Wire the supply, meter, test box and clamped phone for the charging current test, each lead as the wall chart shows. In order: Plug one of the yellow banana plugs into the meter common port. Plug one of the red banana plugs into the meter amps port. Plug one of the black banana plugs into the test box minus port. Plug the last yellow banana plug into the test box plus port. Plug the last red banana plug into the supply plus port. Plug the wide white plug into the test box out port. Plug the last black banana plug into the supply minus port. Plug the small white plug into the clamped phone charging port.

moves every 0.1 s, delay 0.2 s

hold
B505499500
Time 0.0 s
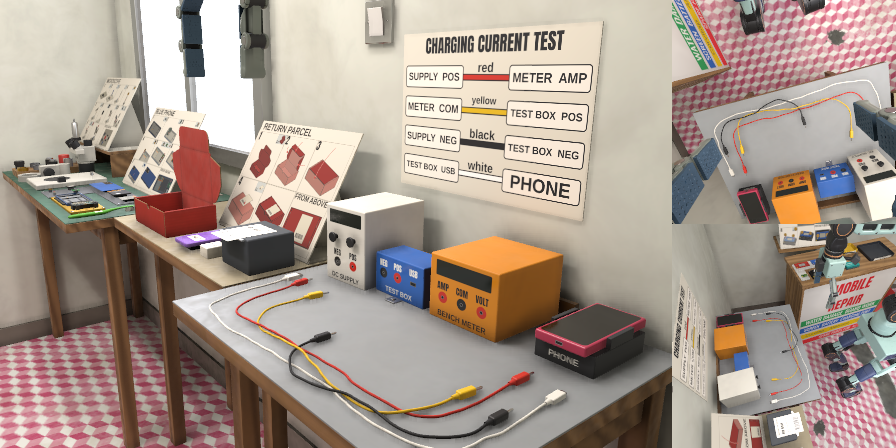C515 R465503432499600500441499581138e388440390

B516496500
B526494501
B527493501
B517496500
hold
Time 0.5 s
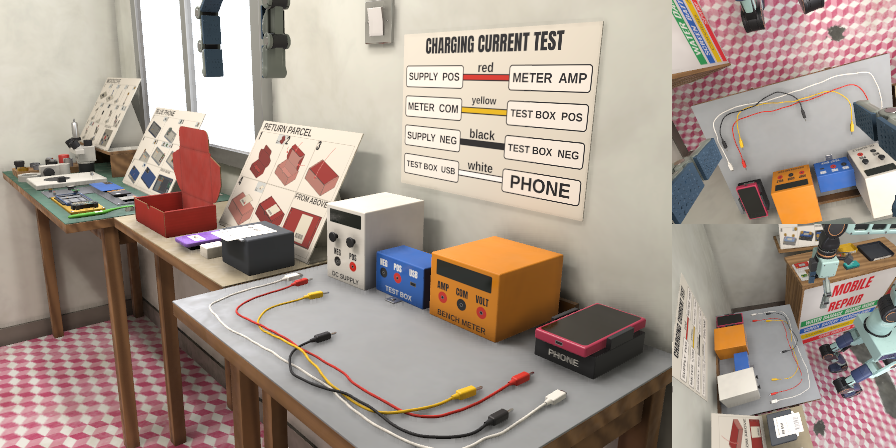C515 R472503435499600501441499580138e393440393

hold
hold
hold
hold
R505507498501500499460
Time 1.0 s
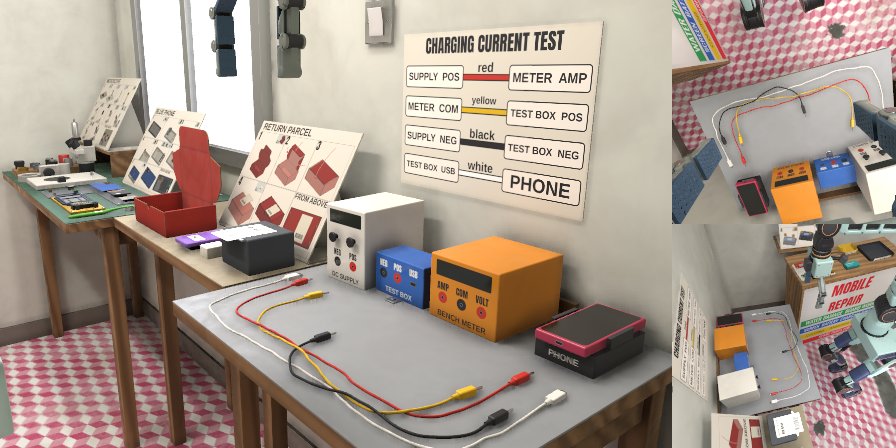C515 R474503436499600500441499580138e397440394

R512515495501501498460
R521525492502501497460
R527533490503501497460
R530538489503501496460
R532540488502502495460
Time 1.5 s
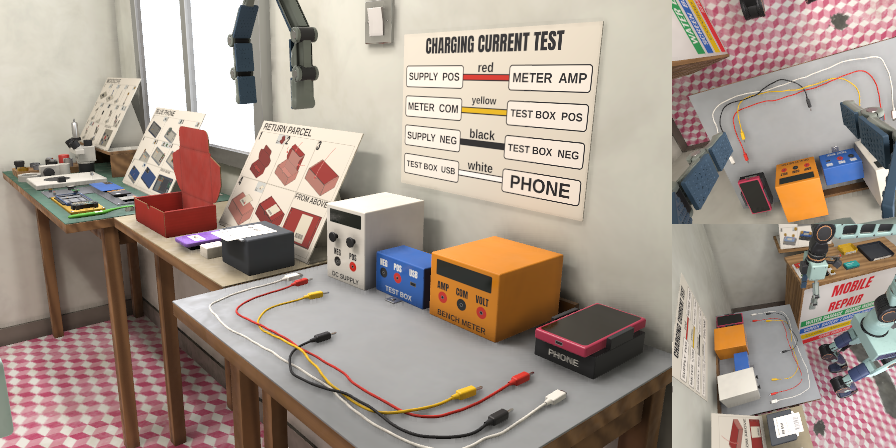C515 R481511433502600503441499581112e399440394

R533541487503502495460
R533541487503502495460
R533540488503502494462
R533541488503502494500
R533541488503501494500
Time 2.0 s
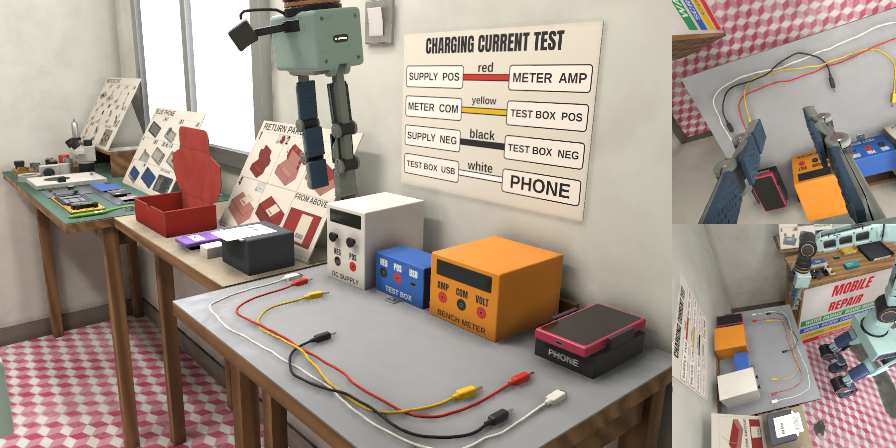C515 R498533427510599508444499583039e409442396

R533541487503501494500
R532540488503502494500
R532540487503502494500
R533541488503502495500
R532541489503501495500
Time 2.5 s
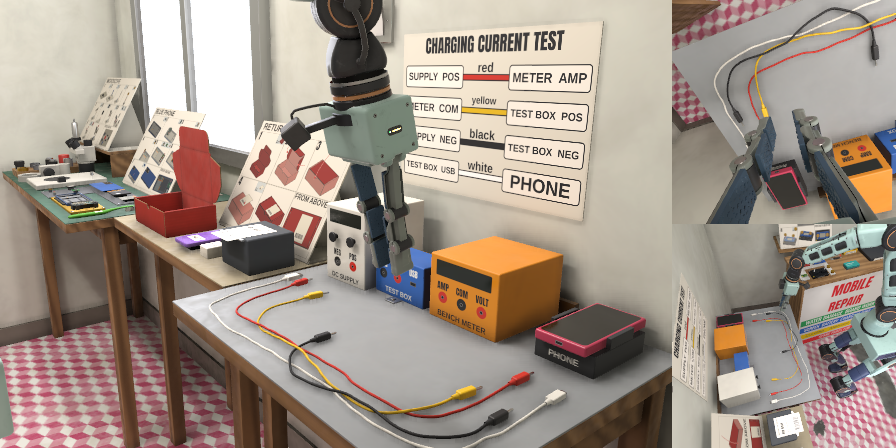C515 R516556420520597513447500585023e423446397

R529541493502501495500
R526540496502501495500
R520536501502501496500
R514530503502501497500
R508520505
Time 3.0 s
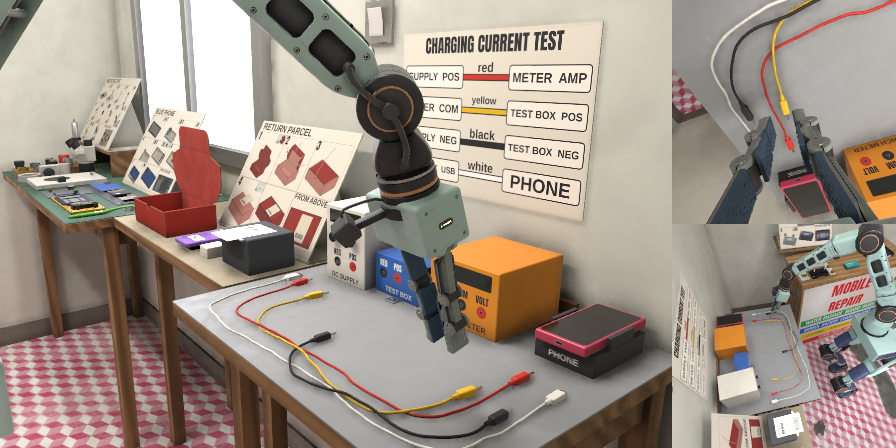C515 R531578415527595516449500586023e442456395

R505513503
R503506502500500499500
hold
hold
hold
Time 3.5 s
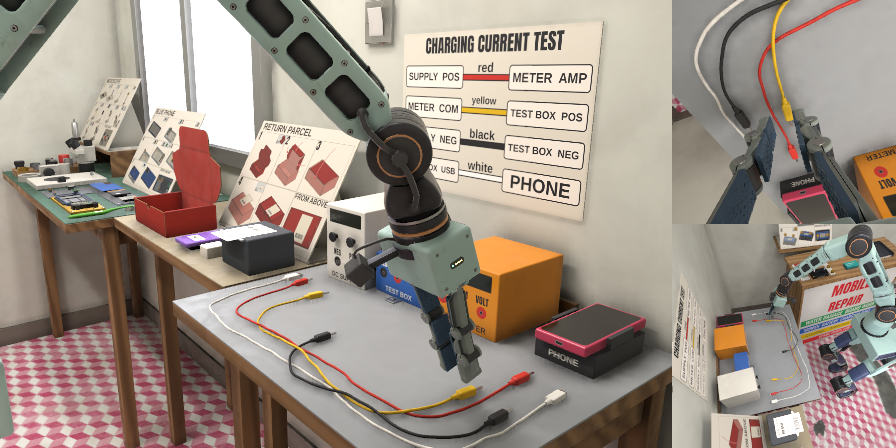C515 R535586417529594517450500586023e449462395

R502505503500500500492
R504511506500501500500
R504516507
R503517505
R502514502
R501510501
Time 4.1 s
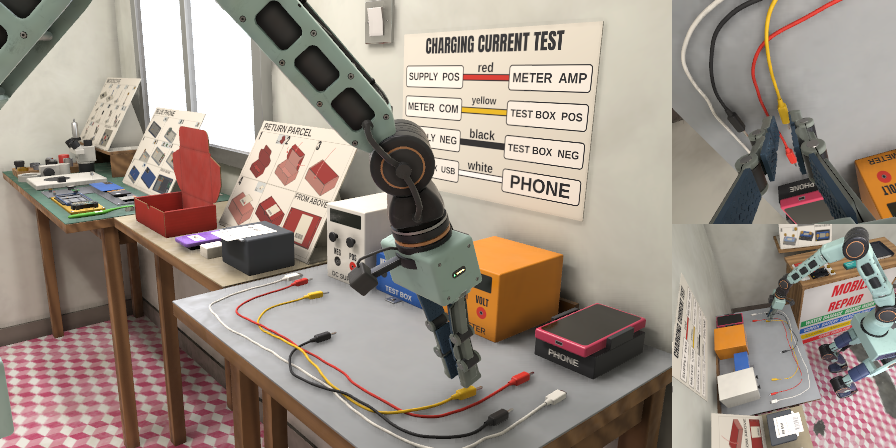C515 R536590419529594517450500587015e452464396

R500504500
hold
hold
R500500500500500500491
hold
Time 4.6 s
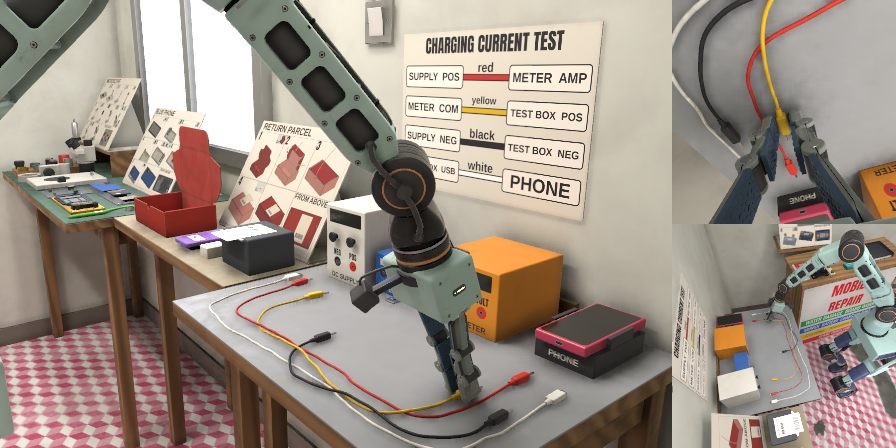C515 R536594419530594517450500587015e454467396

hold
hold
hold
hold
hold
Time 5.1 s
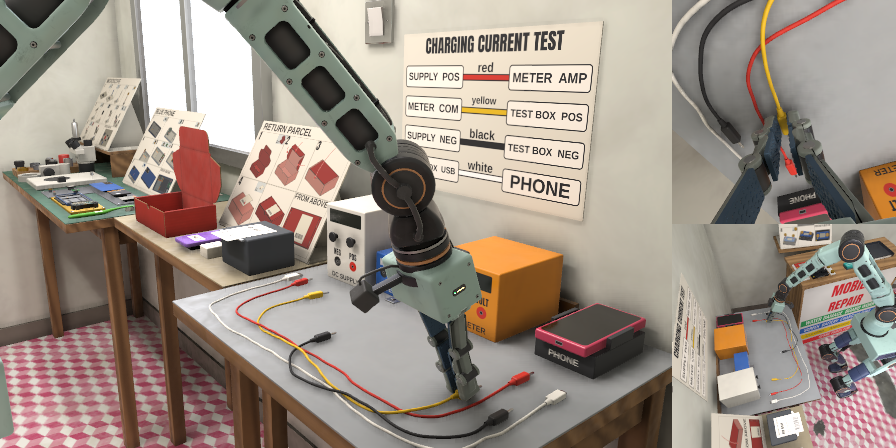C515 R536594419530594517450500587010e454467396

hold
R500493503
R499486508
R498482520
R497483531500499500500
R496488541500497500500
R495494546500497500500
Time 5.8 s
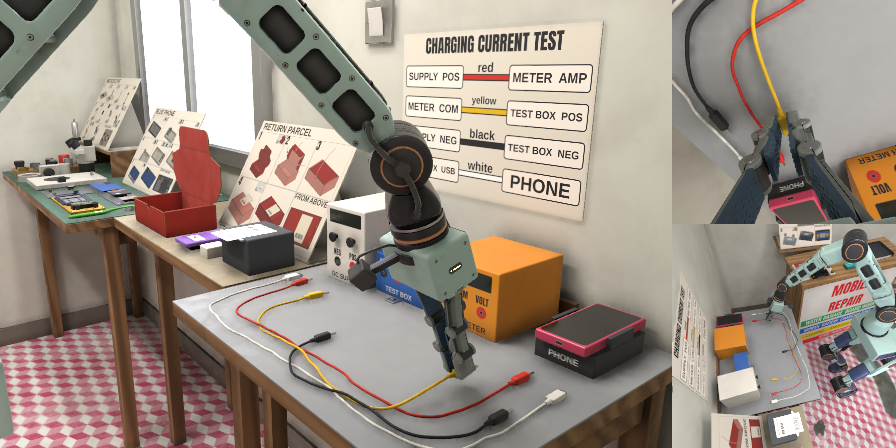C515 R536589425530594517450500587010e452464399

R494498548500497500500
R495498548500496499500
R497498546500496499500
R499498541500497500500
R503499533501497500500
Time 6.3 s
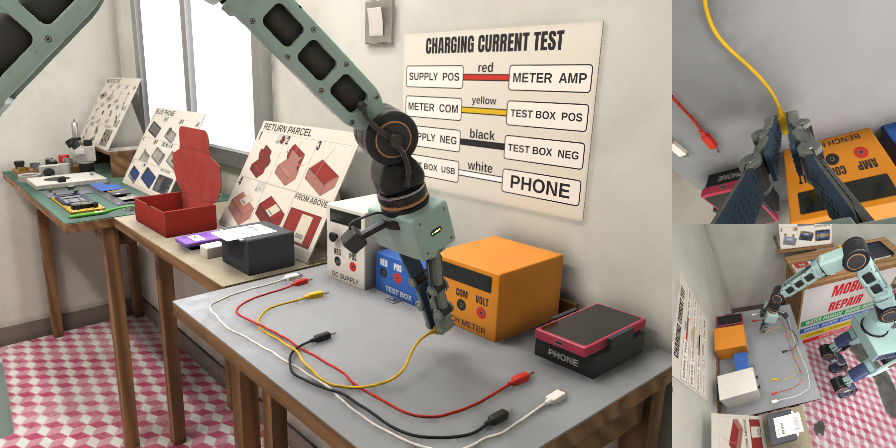C515 R533586450529594519445500583010e449465412

R508500525501497500500
R509501515
R508501509
R505500503
R502500501
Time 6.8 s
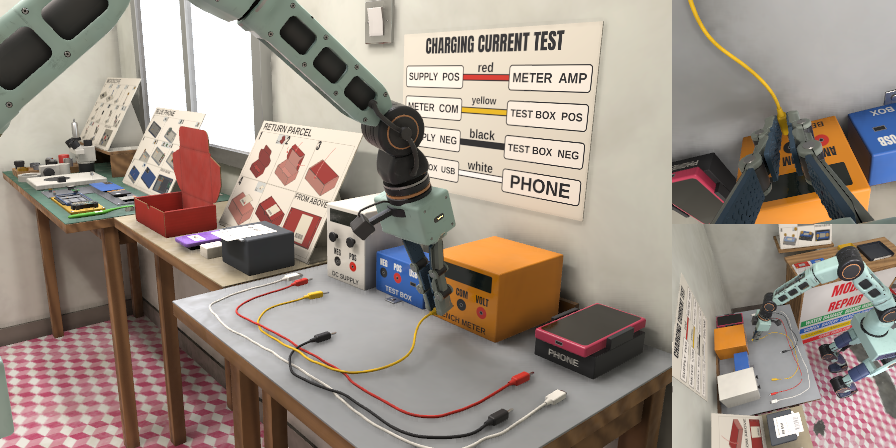C515 R536586464527594520441500581010e451470420

hold
hold
R502500500
R504501500
R505501501
R504501502
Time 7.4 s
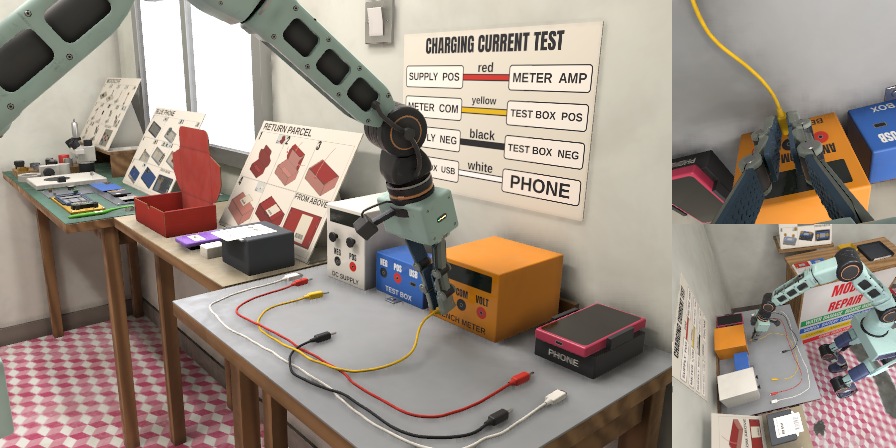C515 R538586465528594520441500581010e452471420

R503500503
R504500503
R506500504500500499500
R507500506
R509500508
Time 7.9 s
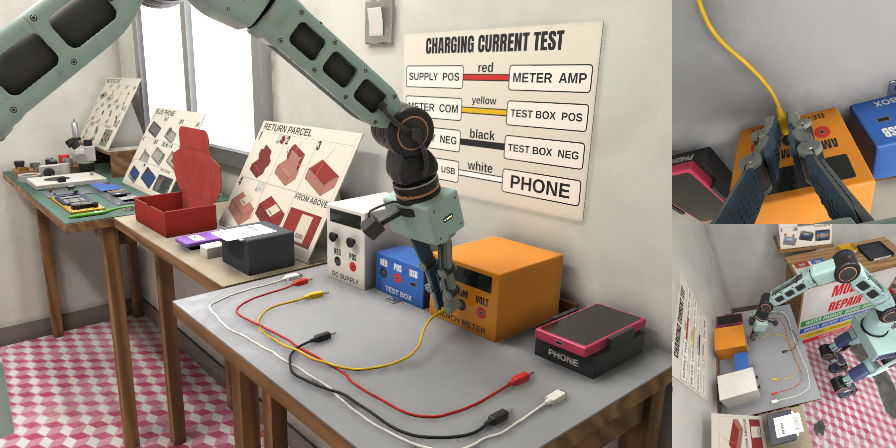C515 R540586465528594520441500581010e453473421

R510500508501500498500
R509501507
R506500505502500498500
R502500501501500499500
R498500499500500500500
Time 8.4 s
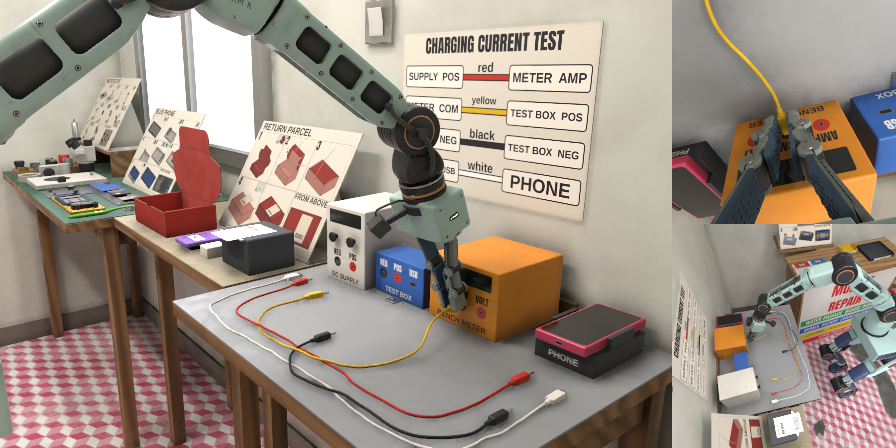C515 R542586467528594520441500581010e454475422

hold
R498500499
hold
hold
R498500499500499501513
hold
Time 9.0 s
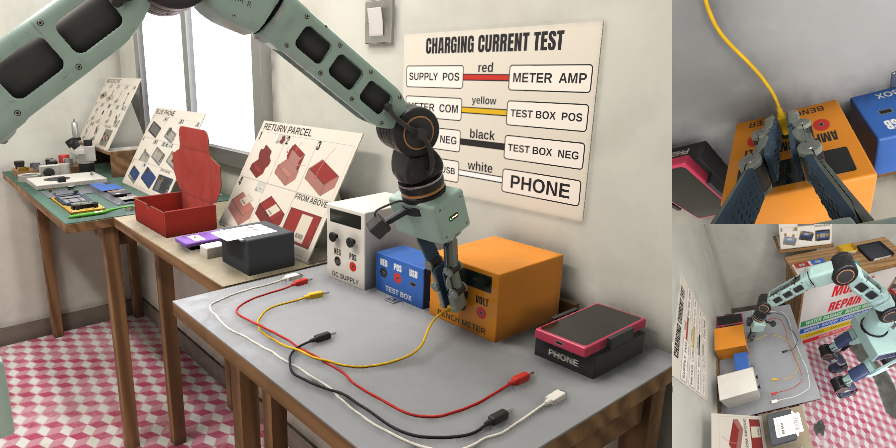C515 R542586467528594520442500581010e454474422

R498499499500500500500
R500499499
R499496498
R496489494
R498484483
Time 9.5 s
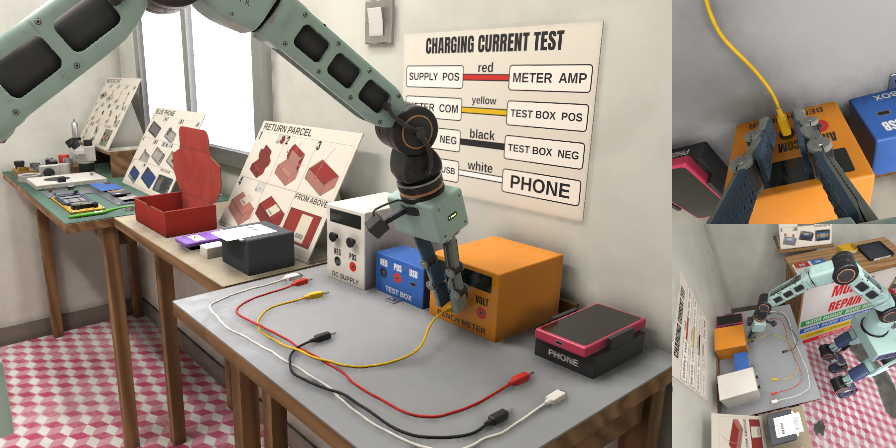C515 R542586467528594520441500581023e454474422

R505484468
R512490456
R516495450500500501500
R518502450
R520507451500501501500
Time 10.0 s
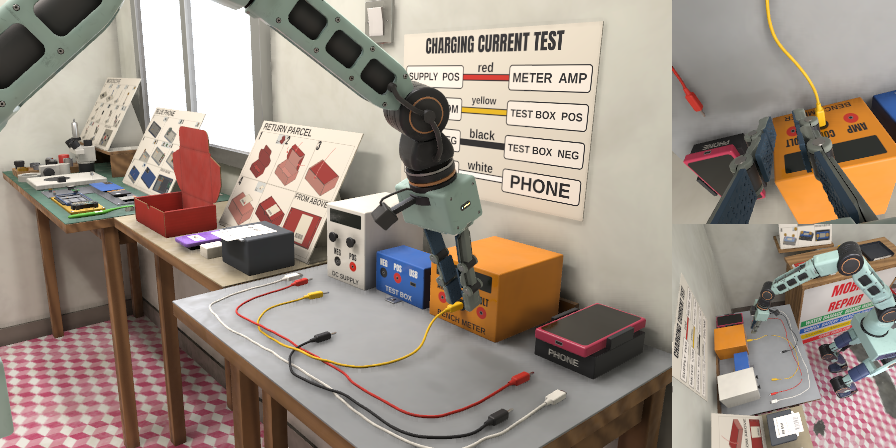C515 R544579452528594520441500581023e452469414

R517510457
R514512465
R510510476
R506508484
R503504491
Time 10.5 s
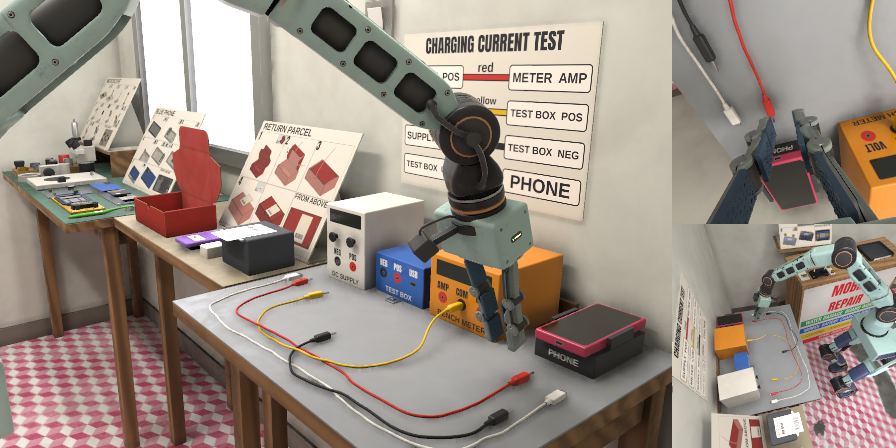C515 R553583429527594520442499581023e459472401

R501502496
hold
hold
R500500500
hold
hold
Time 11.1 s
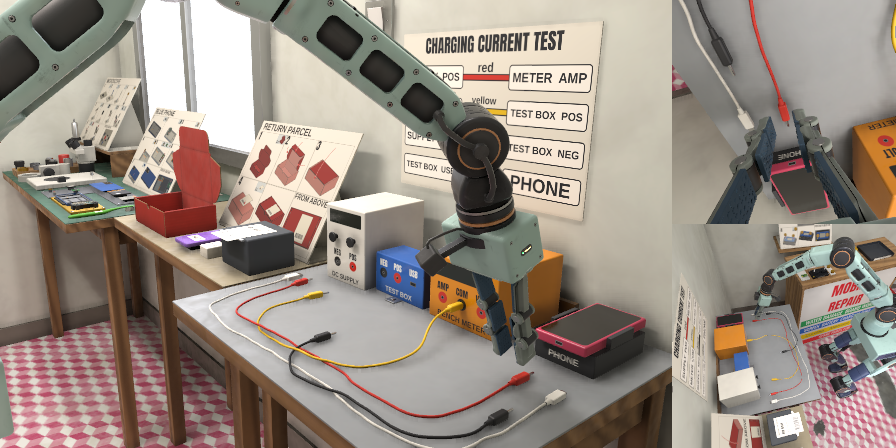C515 R554585426527594520442499581023e460474398

R503506502
R506512504
R507518505
R505519504499501499500
R503516502
R501511501
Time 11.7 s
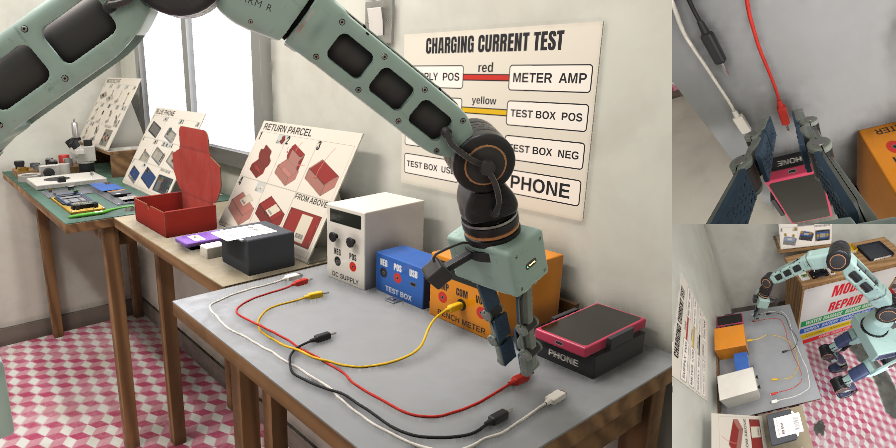C515 R556591427527594520442500582023e463477399

hold
R500501501
hold
R500500500500500500483
hold
hold
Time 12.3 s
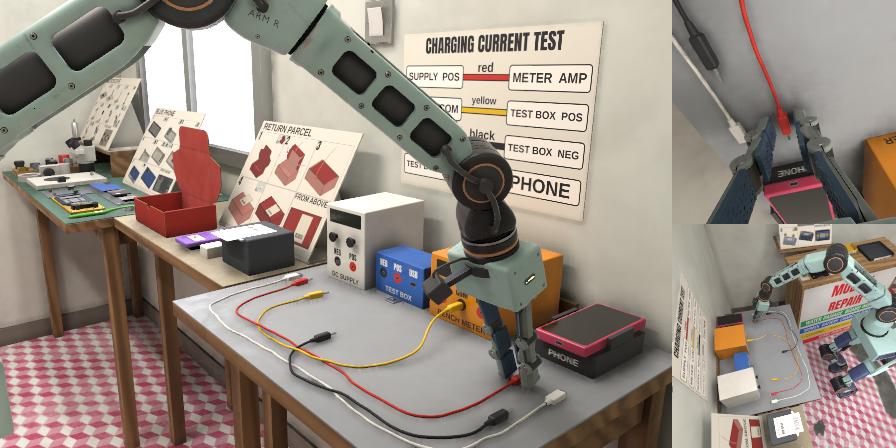C515 R556595428528594519443501582023e465480401

hold
hold
hold
hold
hold
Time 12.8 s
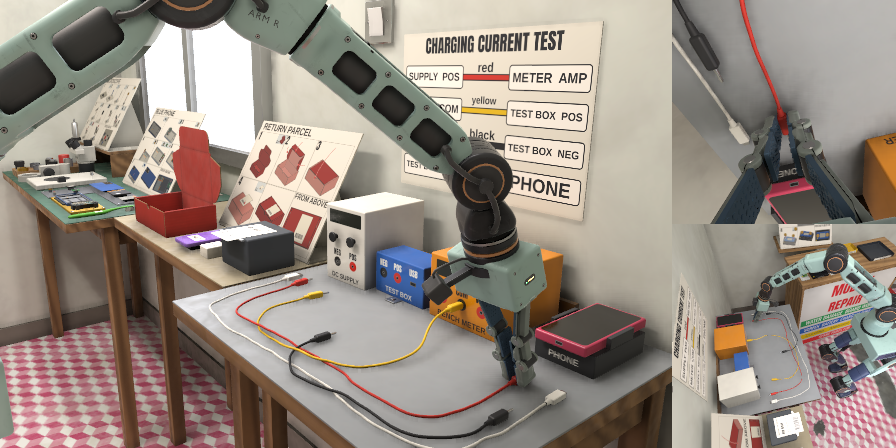C515 R556595427528594519443501582010e465480401

R500493503
R500484507
R499474514
R495469520
R486475529
R478484536
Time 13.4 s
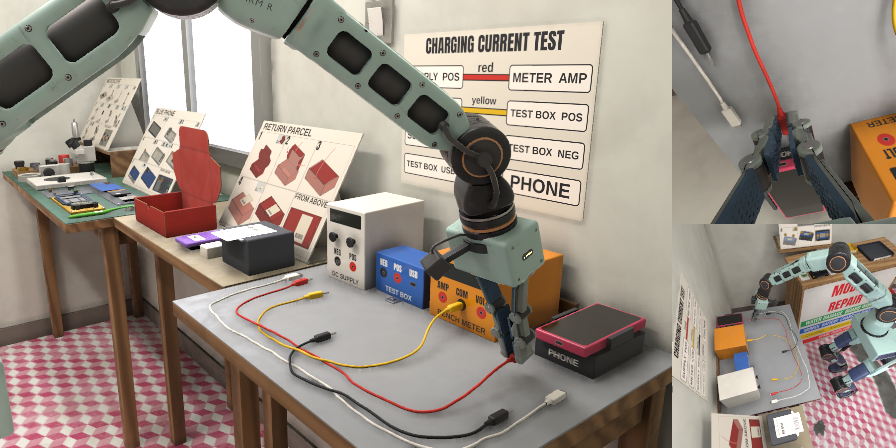C515 R556587432528594519443501582010e463477402

R473493540500499500500
R472498540
R470500540
R471500540
R472501538501499501500
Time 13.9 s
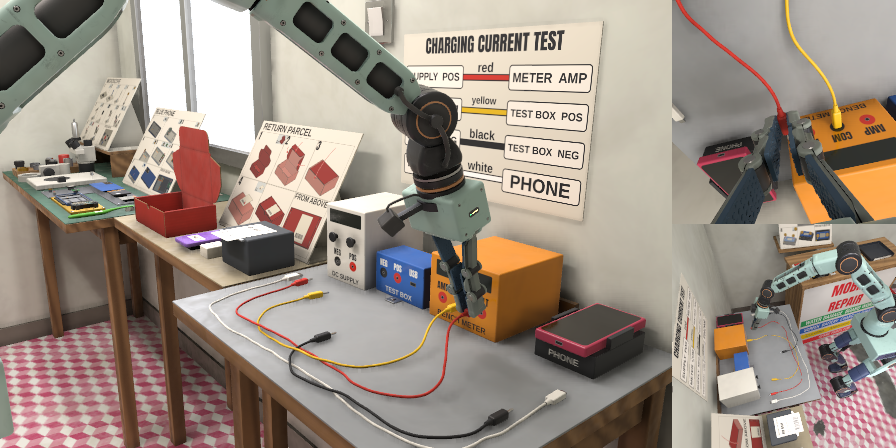C515 R543580452528594519442501581010e454469412

R475503534
R483507528
R490511522
R498512512
R501510505
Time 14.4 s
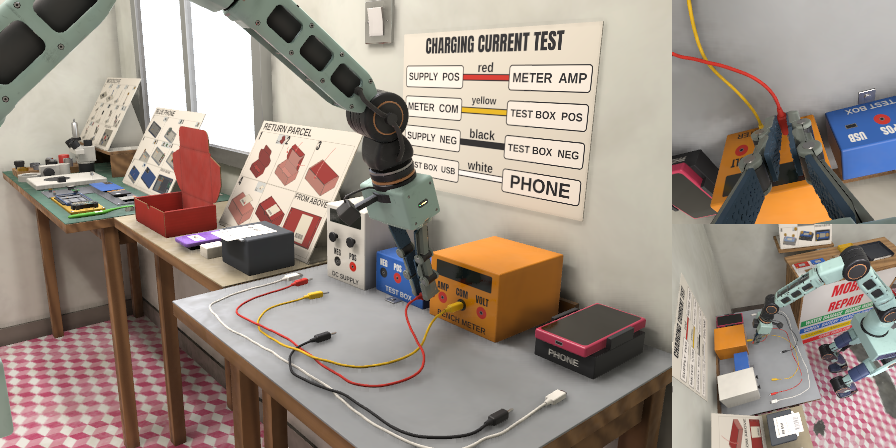C515 R531582470527594520441500581010e447467422

R502505502
hold
hold
hold
R502500500
R505501500
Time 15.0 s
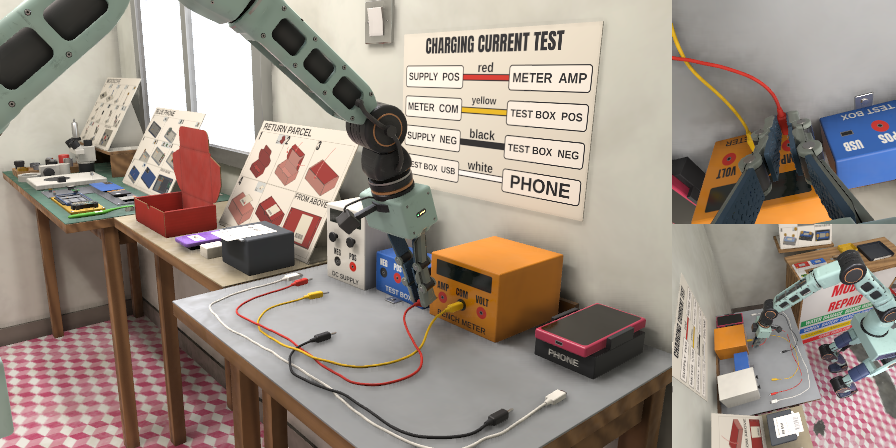C515 R531586472527594520441499581010e449470424

R505501501
R504500502
R504499503500500499500
R504500503
R506501504
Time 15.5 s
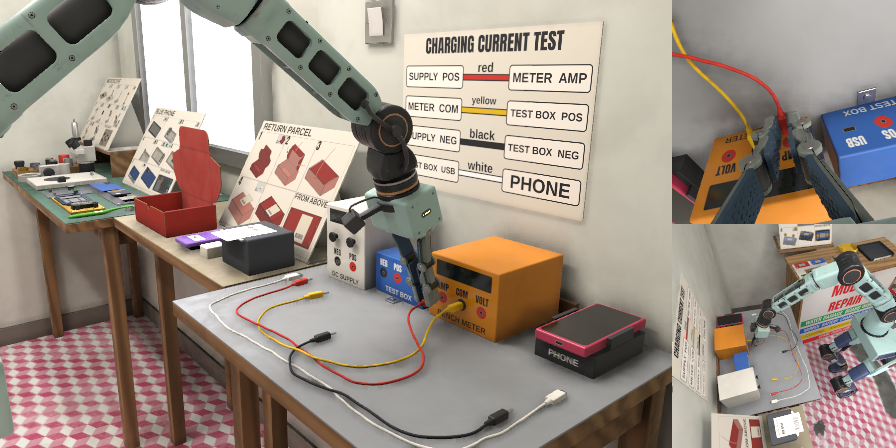C515 R533586473527594520441500581010e450471425

R508500506501500499500
R510500507
R510500507501500498500
R509501507
hold
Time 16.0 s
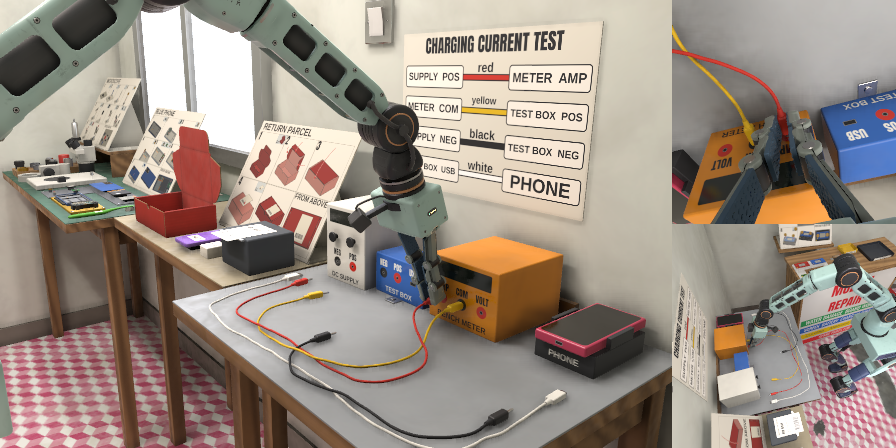C515 R536586475527594520441500581010e451473426

R502500501
R499500499500500500500
R498500498
hold
hold
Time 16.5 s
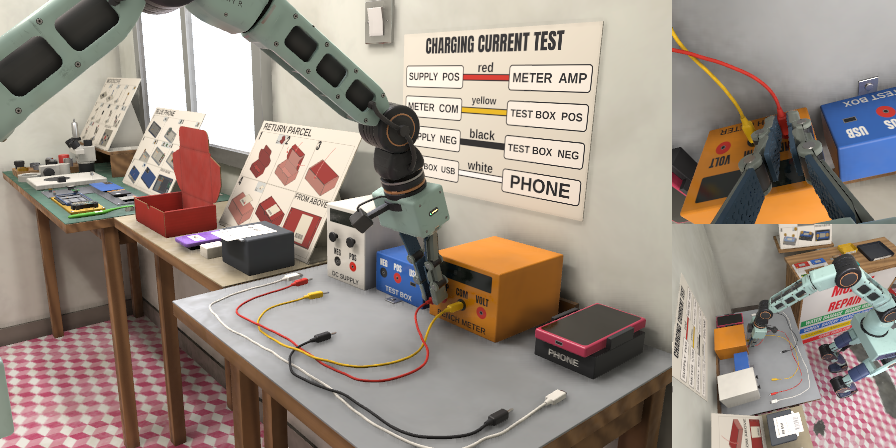C515 R536586475528594520441500581010e451474426

R498500499500500501513
hold
hold
hold
R500499499
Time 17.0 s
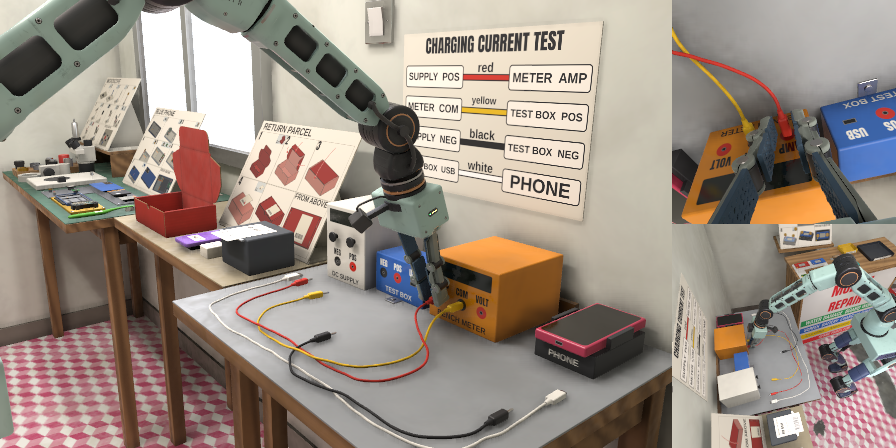C515 R536586475527594520441499581023e451473426

R497492497
R491486494
R478483490500500499500
R465486486501500498500
R457491484503500496500
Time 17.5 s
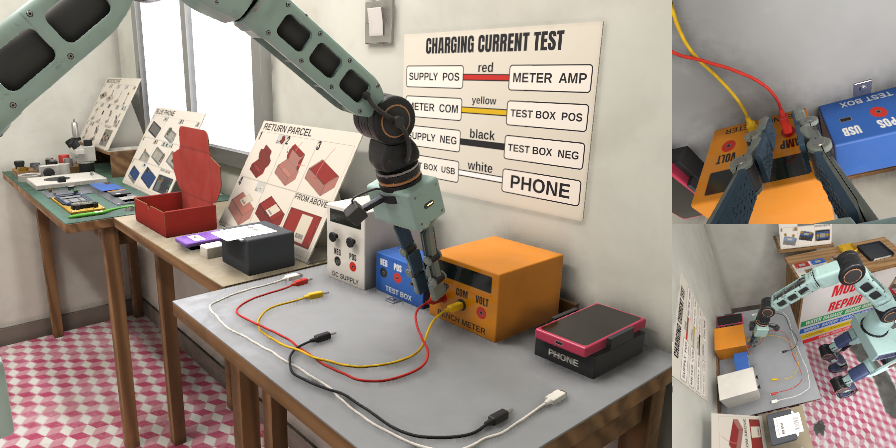C515 R533582473528594521441500581023e449471425

R453497483504499495500
R450500483504499495500
R451502484504500495500
R454506484505500494500
R457509485505500494500
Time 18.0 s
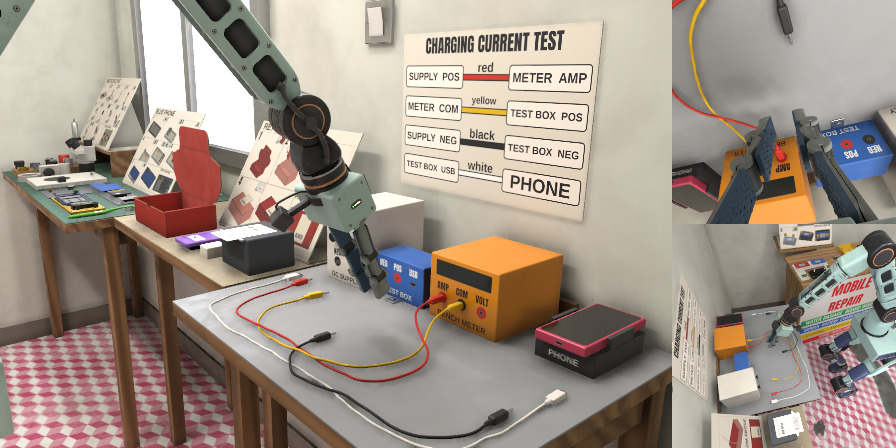C515 R509579465536589526441500581023e433454415

R465511488504499495500
R473512492503499496500
R482510494502500498500
R488507496
R495503498
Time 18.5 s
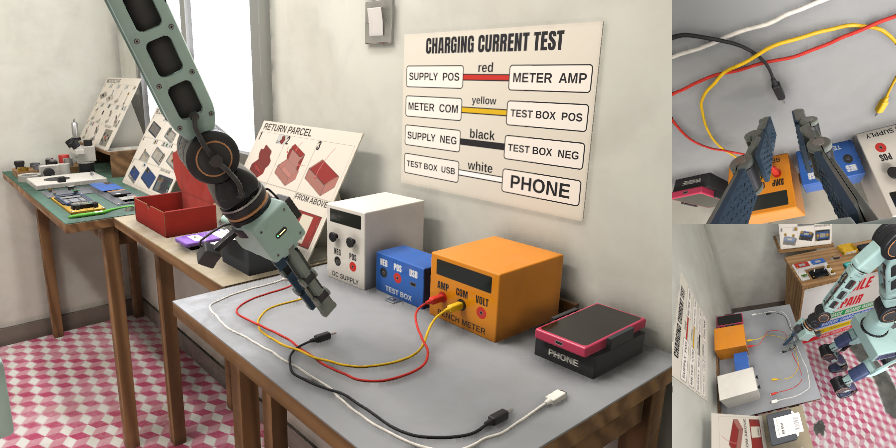C515 R489584458546583533441501580023e426449407

R498502499
R499501500500500500500
R500500500
hold
hold
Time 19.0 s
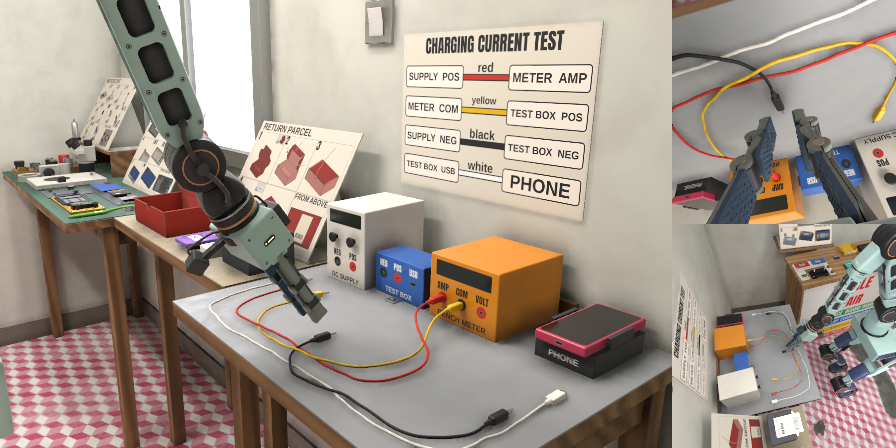C515 R487585457546582533441500581023e426449407

R504506501500498500500
R507512501500497500500
R508518501501496500500
R506519502501495500500
R503516501500496500500
R501511500500498500500
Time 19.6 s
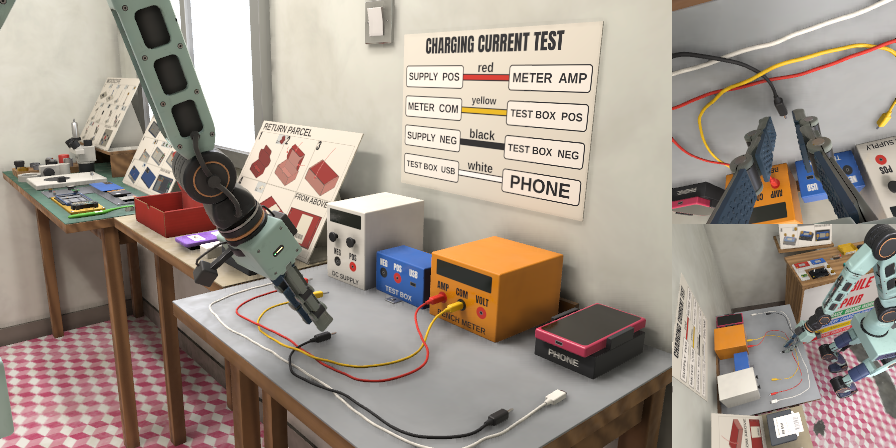C515 R490590458545582536438500578023e433452407

R500506500500499500500
hold
R500500500
R500500500500500500483
hold
hold
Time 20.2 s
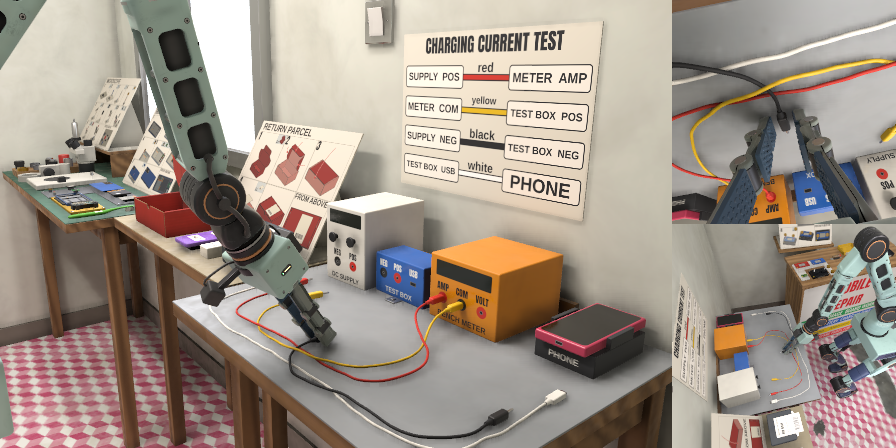C515 R490595458543582538434500576023e439456407

hold
hold
hold
hold
hold
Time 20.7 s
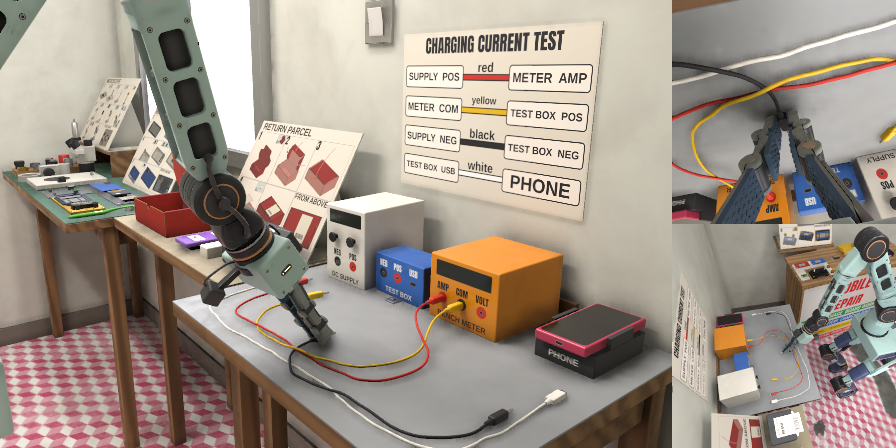C515 R490595458543582538434500576010e439456407

R501493503
R503486508
R507482519
R510483531500501500500
R513487541500502500500
R514493547500502499500
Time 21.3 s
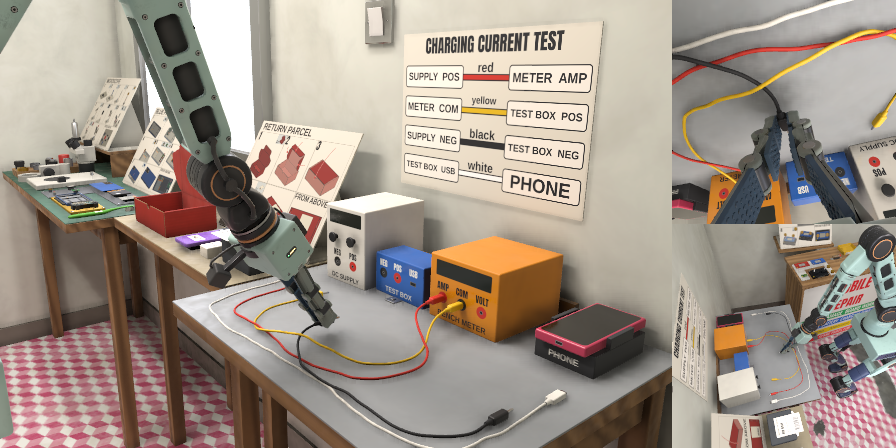C515 R493589464543582537435500576010e435454407

R514497548500503499500
R514498546
R515497544501503500500
R515498540
R514498533500502499500
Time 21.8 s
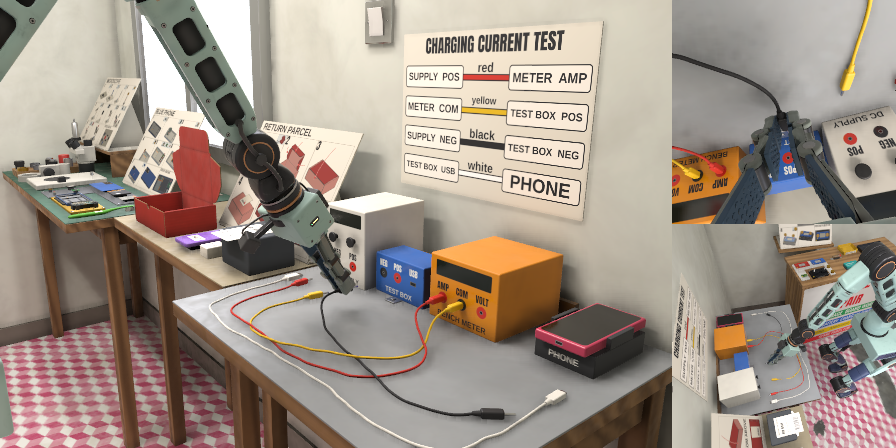C515 R501586488544582536438500578010e430458427

R514500524500502499500
R512500515
R510501507
R505500503
R502500501
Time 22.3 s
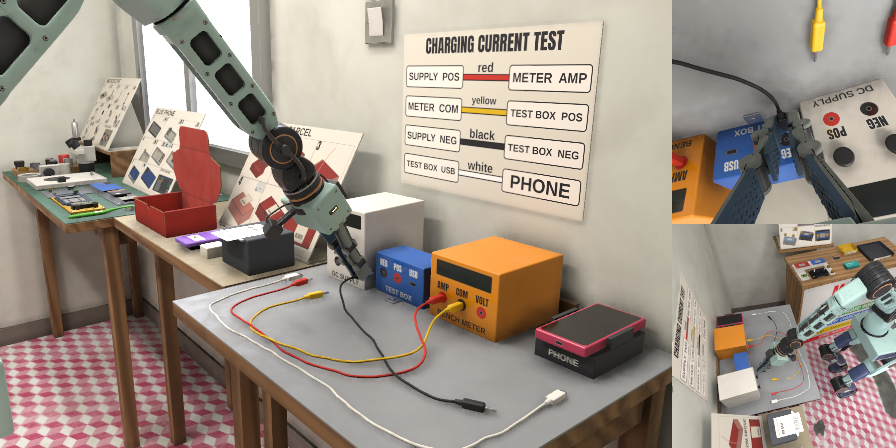C515 R508586502546582534441500580010e427465441

hold
hold
hold
R503502500501501498500
R506503500502501497500
R506503501503500497500
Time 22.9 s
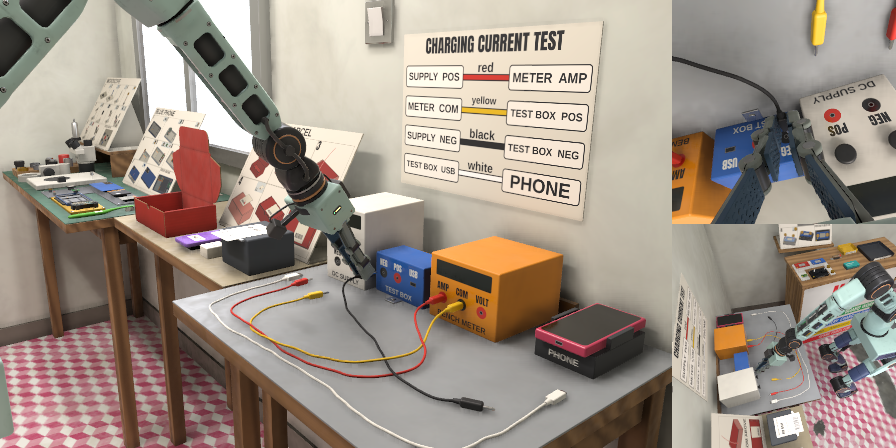C515 R509586502546582535441500580010e428465441

R505501502503500497500
R504500502
R504500503
R506500504500500499500
R507500506
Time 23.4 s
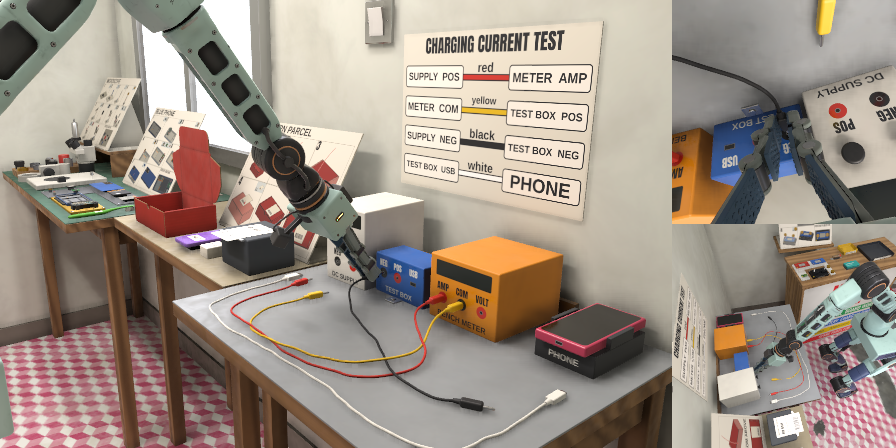C515 R512587503550578537441499581010e431467440

R509500507501500499500
R510500508
R510501507502500498500
R508501506
R502500502500500499500
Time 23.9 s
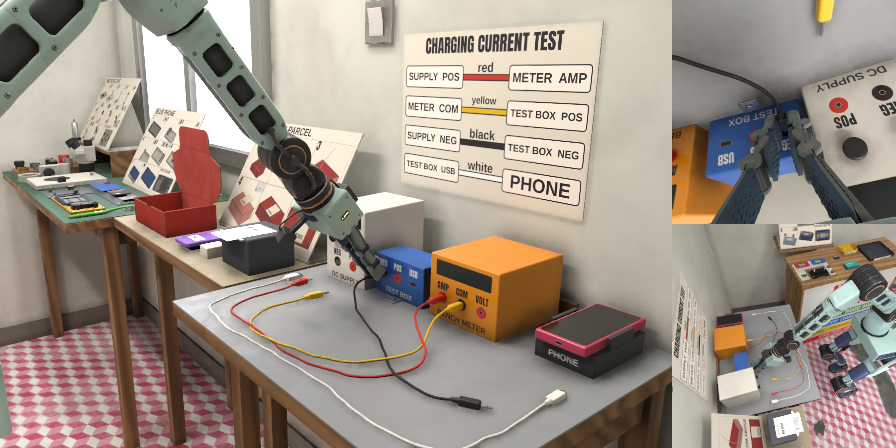C515 R514587505550578537441499581010e432468441

R499500499499500500500
R498500499
hold
hold
R498500499500500501510
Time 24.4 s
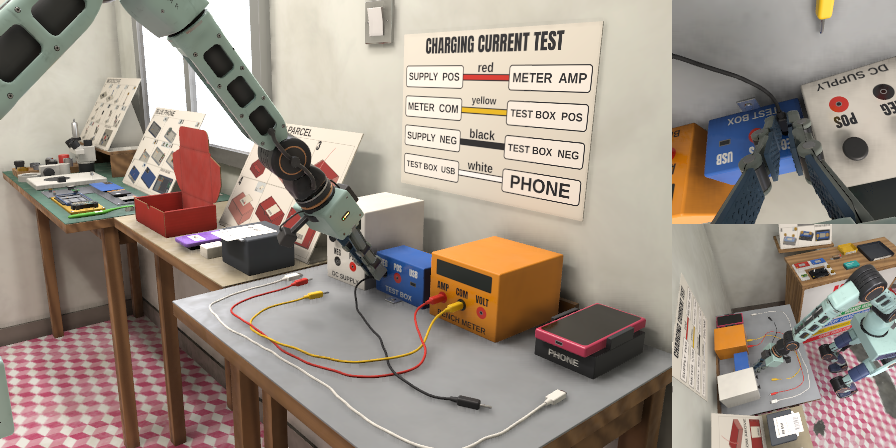C515 R514587505551578537441500581010e432468442

R498500499500500501507
hold
R500499500
R498496498
R495488496
R484484495498501502500
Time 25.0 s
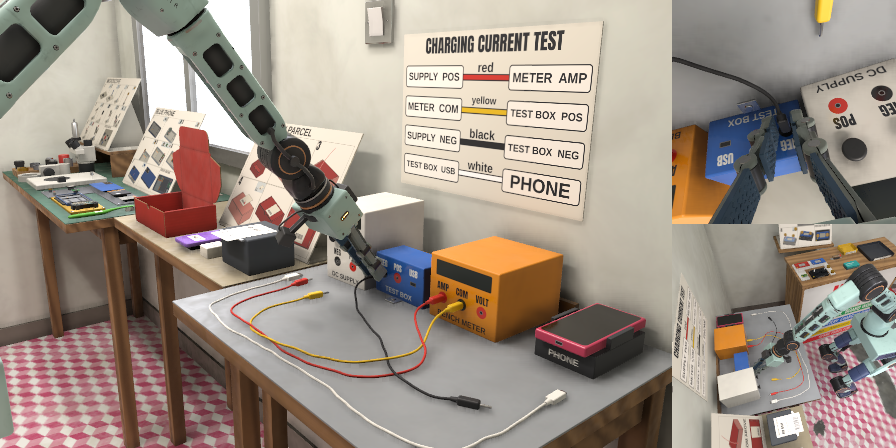C515 R514587504550578537441499581017e432468441

R469485494496502505500
R458491495494504509500
R455501495492506511500
R458508497491507512506
R464511498491506512500e473508519
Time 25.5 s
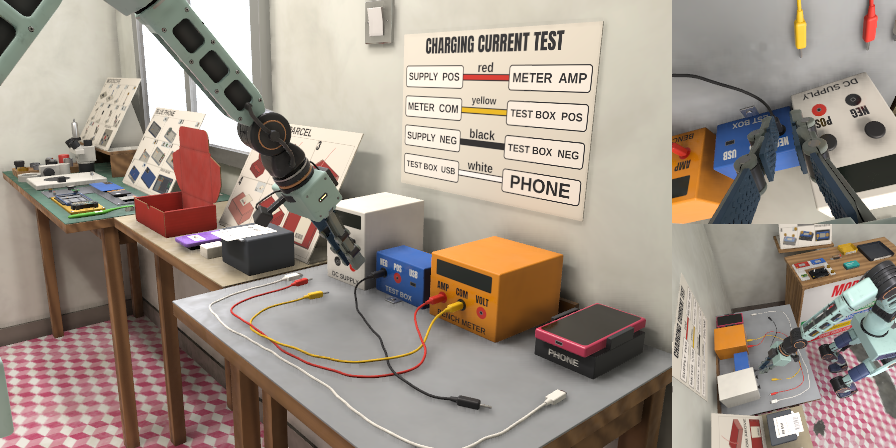C515 R502581502545583532444499583017e419462442

R474509498493505510500e485508514
R482508499495503508500e492506509
R491504499498502504500
R496502500
hold
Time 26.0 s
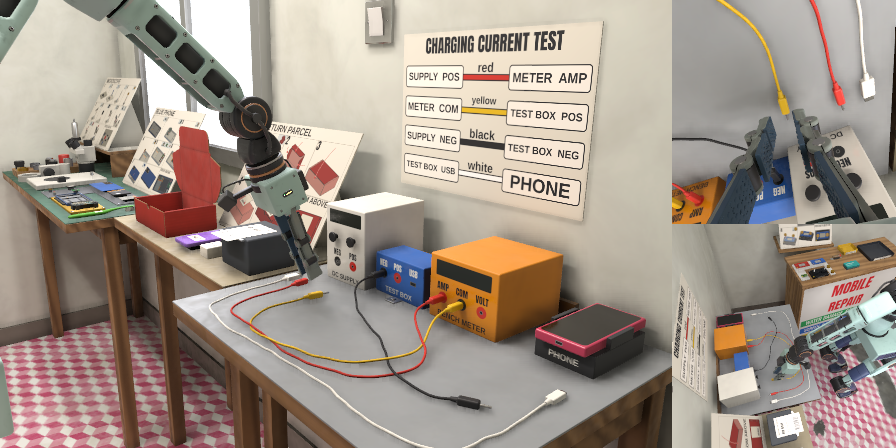C515 R485585501531594517452500588023e407464450

hold
hold
R503506501
R506512503
R507518503
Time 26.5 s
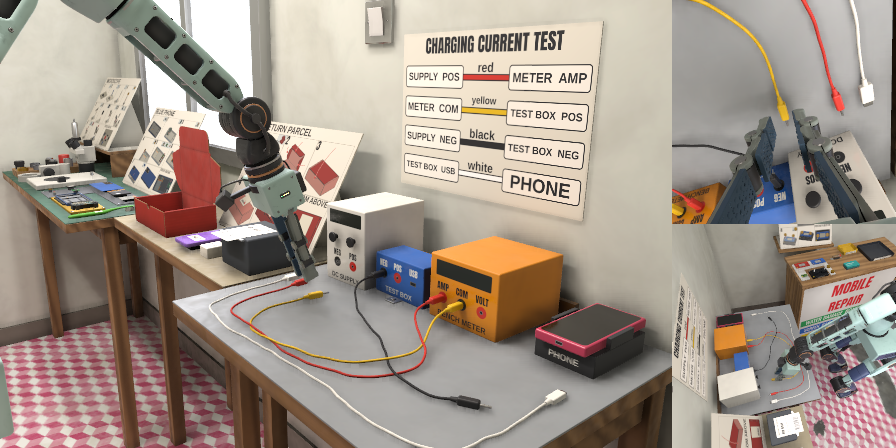C515 R484585501530594517453499588023e406465451

R506519503
R504516502
R501511501
R500505500500500500500
hold
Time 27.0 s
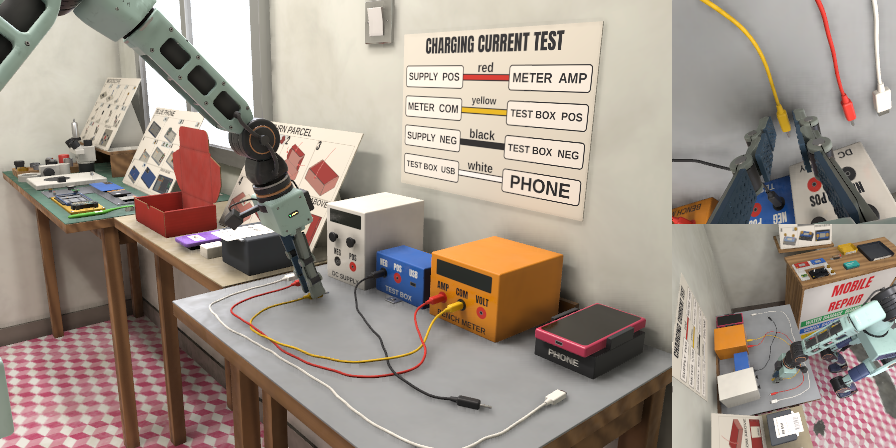C515 R487594502530594516453500588023e411470454

hold
R500500500500500500483
hold
hold
hold
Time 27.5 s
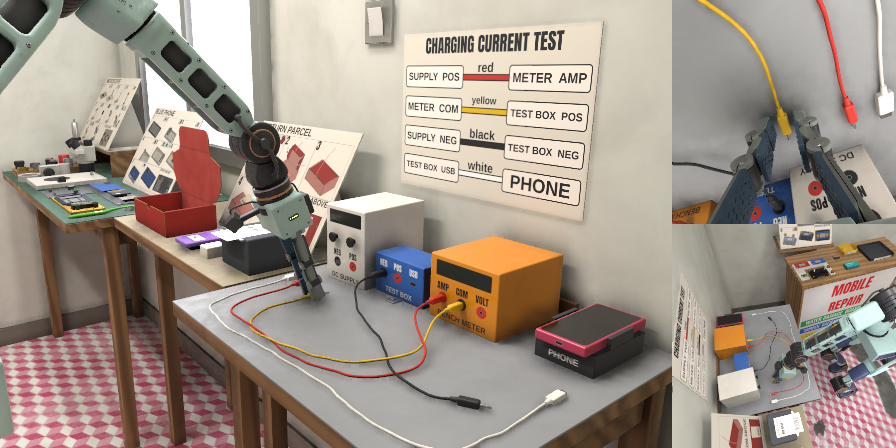C515 R487595502530594516453500588018e411470455

hold
hold
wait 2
R502493500
R505484501500499500500
R512474501500498500500
